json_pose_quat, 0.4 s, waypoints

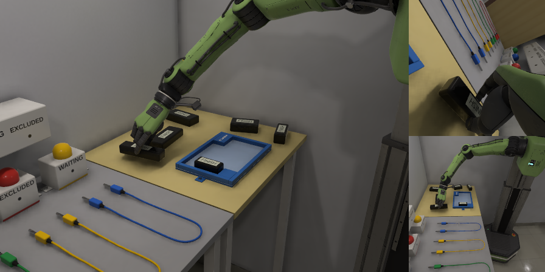R 300 -650 48, 20 -38 -90, 90 44 2, 19, tips 15 23 124, 15 70 125, 6 43 67, -10 41 59. Base. Camera 807 233 546, -59 -69 -42, -77 64 1
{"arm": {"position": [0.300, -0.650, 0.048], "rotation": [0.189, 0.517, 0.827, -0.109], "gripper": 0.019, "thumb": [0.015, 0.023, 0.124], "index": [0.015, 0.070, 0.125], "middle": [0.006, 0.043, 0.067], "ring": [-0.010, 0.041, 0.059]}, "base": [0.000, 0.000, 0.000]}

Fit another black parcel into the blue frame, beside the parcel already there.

{"arm": {"position": [0.300, -0.650, 0.098], "rotation": [0.187, 0.519, 0.827, -0.106], "gripper": 0.004, "thumb": [0.016, 0.038, 0.121], "index": [0.017, 0.054, 0.121], "middle": [0.006, 0.043, 0.064], "ring": [-0.010, 0.042, 0.056]}, "base": [-0.001, 0.000, 0.000]}
